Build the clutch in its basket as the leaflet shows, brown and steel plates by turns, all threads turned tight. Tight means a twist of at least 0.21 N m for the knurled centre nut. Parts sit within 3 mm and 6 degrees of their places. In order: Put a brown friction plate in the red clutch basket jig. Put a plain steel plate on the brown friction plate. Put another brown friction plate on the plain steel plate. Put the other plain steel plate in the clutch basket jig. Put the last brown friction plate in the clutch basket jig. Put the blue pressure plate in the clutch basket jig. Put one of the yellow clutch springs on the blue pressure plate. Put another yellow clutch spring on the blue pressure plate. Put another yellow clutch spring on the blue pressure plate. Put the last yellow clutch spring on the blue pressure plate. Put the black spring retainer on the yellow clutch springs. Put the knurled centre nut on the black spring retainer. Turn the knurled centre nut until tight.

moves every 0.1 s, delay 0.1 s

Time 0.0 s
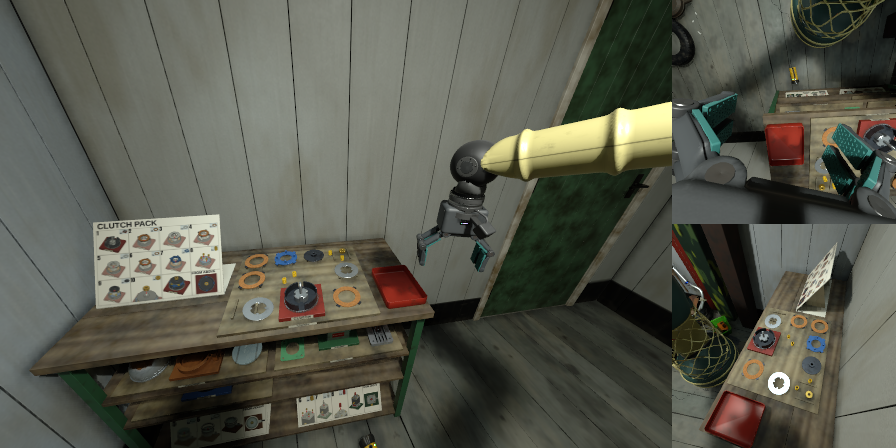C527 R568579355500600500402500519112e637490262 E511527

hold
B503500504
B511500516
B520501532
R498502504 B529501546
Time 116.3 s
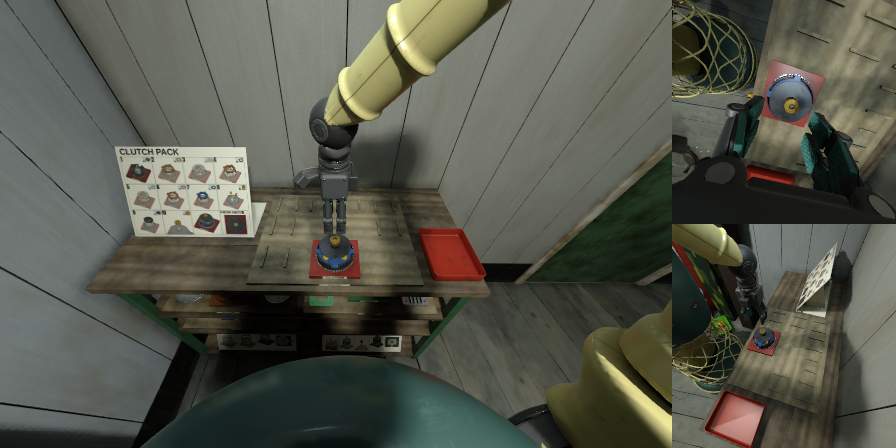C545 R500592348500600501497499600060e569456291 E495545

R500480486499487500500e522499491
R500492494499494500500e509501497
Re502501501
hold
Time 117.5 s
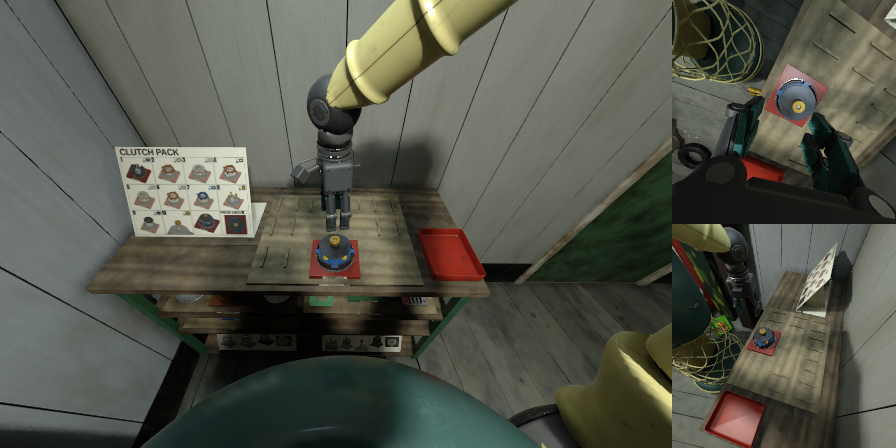C545 R500585344500600500481500598060e578456286 E495545

done
